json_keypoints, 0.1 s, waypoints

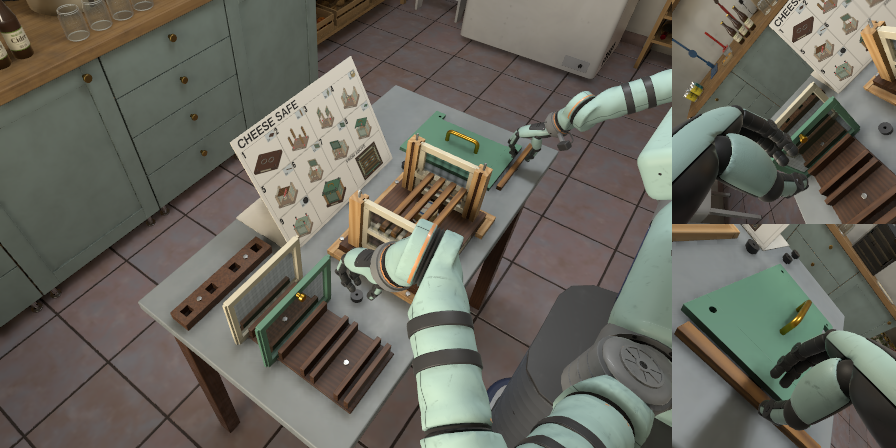R 442 -419 50, 0 0 -100, 100 0 0, 22, tips 12 22 104, 20 57 105, 6 57 105. L 454 305 277, 1 -1 -100, -100 0 -1, 18, tips 12 -24 105, 20 -55 105, 5 -55 105. Base. Camera 229 662 917, 40 -52 -76, -79 -61 0
{"right": {"points": [441.7, -418.2, 170.2, 420.3, -418.7, 50.2, 462.7, -418.6, 50.2], "thumb": [12.3, 21.6, 104.3], "index": [20.3, 56.9, 105.4], "middle": [5.9, 56.5, 104.7]}, "left": {"points": [453.1, 305.9, 397.1, 434.8, 305.0, 277.0, 472.7, 305.0, 277.2], "thumb": [12.4, -24.0, 104.9], "index": [20.2, -54.6, 105.2], "middle": [5.1, -54.5, 105.5]}, "base": [0.0, 0.0, 0.000]}

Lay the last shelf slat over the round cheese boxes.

{"right": {"points": [442.1, -420.3, 168.8, 421.6, -420.0, 48.6, 463.9, -419.9, 48.9], "thumb": [12.4, 21.6, 104.3], "index": [20.3, 56.7, 104.7]}, "left": {"points": [454.9, 303.1, 397.0, 436.5, 302.7, 276.9, 474.6, 302.7, 277.1], "thumb": [12.5, -23.3, 105.0], "index": [20.3, -55.5, 106.1], "middle": [5.0, -55.4, 105.4]}, "base": [-3.0, 2.3, 0.000]}
